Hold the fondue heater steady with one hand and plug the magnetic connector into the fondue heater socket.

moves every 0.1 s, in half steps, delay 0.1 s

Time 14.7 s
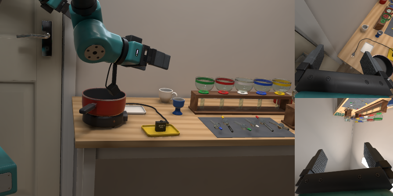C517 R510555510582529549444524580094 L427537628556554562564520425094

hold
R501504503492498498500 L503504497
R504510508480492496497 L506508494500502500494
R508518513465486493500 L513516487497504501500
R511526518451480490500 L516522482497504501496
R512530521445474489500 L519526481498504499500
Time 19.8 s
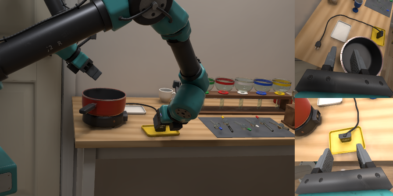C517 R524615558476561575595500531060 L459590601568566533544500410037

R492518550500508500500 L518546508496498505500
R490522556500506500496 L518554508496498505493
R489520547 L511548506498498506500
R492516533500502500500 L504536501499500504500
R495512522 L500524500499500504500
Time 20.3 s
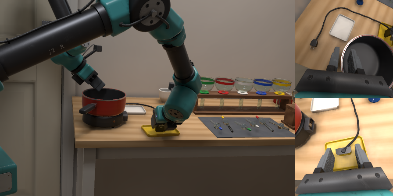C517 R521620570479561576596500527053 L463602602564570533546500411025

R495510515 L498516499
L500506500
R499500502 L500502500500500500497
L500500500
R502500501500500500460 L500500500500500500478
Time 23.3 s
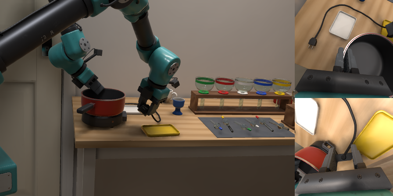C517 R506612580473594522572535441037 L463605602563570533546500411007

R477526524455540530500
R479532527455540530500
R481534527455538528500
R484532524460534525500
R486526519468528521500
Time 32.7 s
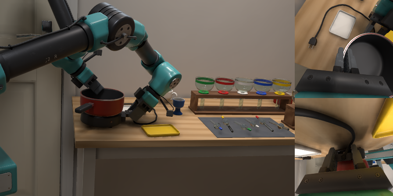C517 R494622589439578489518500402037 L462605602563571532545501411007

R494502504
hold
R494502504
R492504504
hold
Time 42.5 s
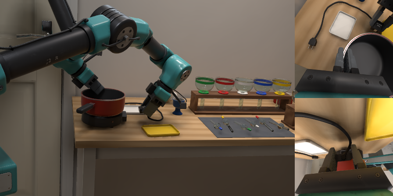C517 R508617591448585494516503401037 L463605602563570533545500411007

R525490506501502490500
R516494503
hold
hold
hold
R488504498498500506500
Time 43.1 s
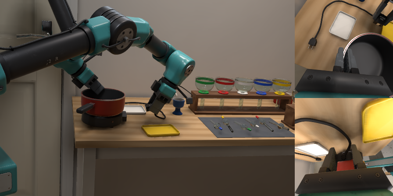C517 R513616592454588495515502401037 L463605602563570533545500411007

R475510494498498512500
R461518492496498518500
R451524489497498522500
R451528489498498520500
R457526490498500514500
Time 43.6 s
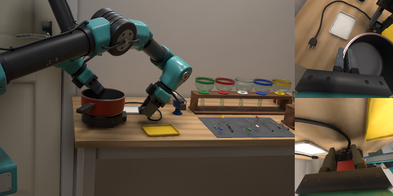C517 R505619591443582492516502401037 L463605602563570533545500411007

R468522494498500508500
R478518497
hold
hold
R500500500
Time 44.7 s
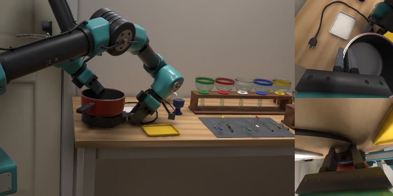C517 R496625589438578490517500401037 L463605602563570533545500411007

R489500496
R488500498
R490502499
R492502499
hold
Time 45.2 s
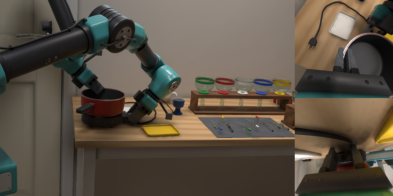C517 R494625589438578490516500401037 L462605602563570532545500411007

hold
hold
R496502499500498500515 L502500501497498501519
hold
hold
hold
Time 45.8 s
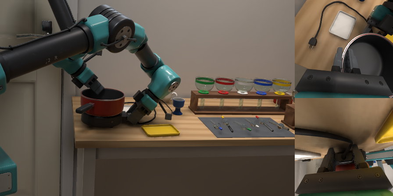C517 R493625589438578490517500401047 L462605602563571532546500411016

L500500500500500500500
hold
R502490501499502497503 L500492500501500498500
R510470503499504497500 L498478499501500496500
R518446495500508494504 L494460498502500494504
R525428481500516487500 L492444499504500493500
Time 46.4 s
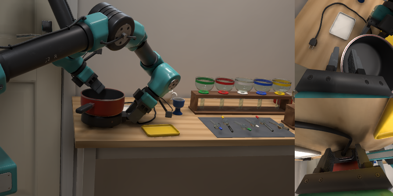C517 R494622589439578490516499401055 L462602602564570533546500411026

R528418465499524483500 L484434503505500491500
R526424452500526481500 L476436509503498490500
R524430445500528481500 L470440516502496492500
R525432443498528480500 L464442520502496492500
R523440447498526480500 L465448518502494492500
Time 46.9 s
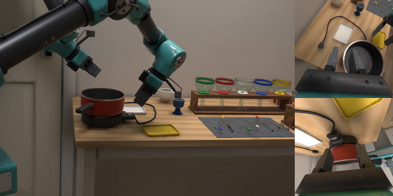C517 R501602579451587502494499400059 L457586604568563536547499412030

R519450454499522483500 L470458516504494493500
R516460463498518487500 L477468514504496495500
R510470474499512491500 L482476511501498496500
R507482483500506494500 L489484507501498498500
hold
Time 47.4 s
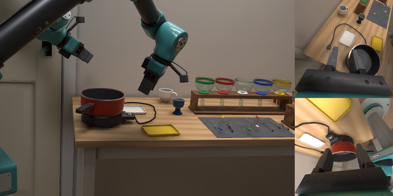C517 R505589567464593509475500403059 L450575608571559540550498414030

R501498498
hold
hold
hold
hold
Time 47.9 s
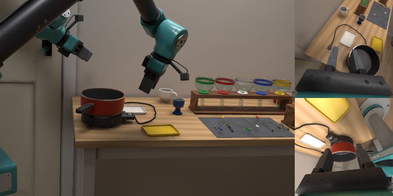C517 R506589566466593509474500403059 L449574608570558541551499414030

hold
hold
hold
hold
hold
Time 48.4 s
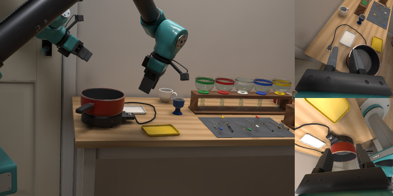C517 R506589566466593509474500403059 L449574608570558541551499414030

done
